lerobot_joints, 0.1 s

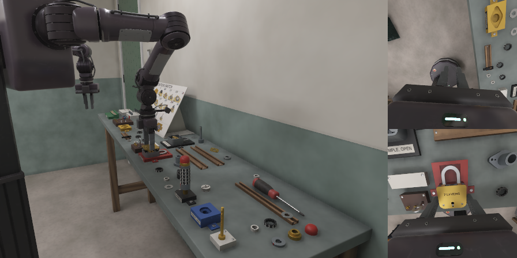R joints 90 28 -124 104 -57 -8 4, 404 -114 56, 0 0 -100, -34 -94 0, 69. L joints 96 80 -107 117 -80 -4 -4, 381 362 171, 0 0 -100, 77 -64 0, 18. Torso joints 854. Base. Camera -245 -999 411, 70 67 -26, 69 -72 -1
{"right_j1.pos": 90.5, "right_j2.pos": 27.7, "right_j3.pos": -123.6, "right_j4.pos": 104.3, "right_j5.pos": -57.1, "right_j6.pos": -7.7, "right_j7.pos": 4.2, "right_grip.pos": 63, "left_j1.pos": 96.2, "left_j2.pos": 80.0, "left_j3.pos": -106.6, "left_j4.pos": 116.6, "left_j5.pos": -79.8, "left_j6.pos": -4.0, "left_j7.pos": -3.8, "left_grip.pos": 17, "t1.pos": 853.8, "forward.pos": 0.0, "left.pos": 0.0, "turn_left.pos": 0.0}

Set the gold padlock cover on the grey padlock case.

{"right_j1.pos": 90.0, "right_j2.pos": 27.5, "right_j3.pos": -123.8, "right_j4.pos": 103.8, "right_j5.pos": -56.8, "right_j6.pos": -7.9, "right_j7.pos": 4.0, "right_grip.pos": 54, "left_j1.pos": 96.2, "left_j2.pos": 80.0, "left_j3.pos": -106.6, "left_j4.pos": 116.6, "left_j5.pos": -79.8, "left_j6.pos": -4.0, "left_j7.pos": -3.8, "left_grip.pos": 17, "t1.pos": 853.8, "forward.pos": 0.0, "left.pos": 0.0, "turn_left.pos": 0.0}
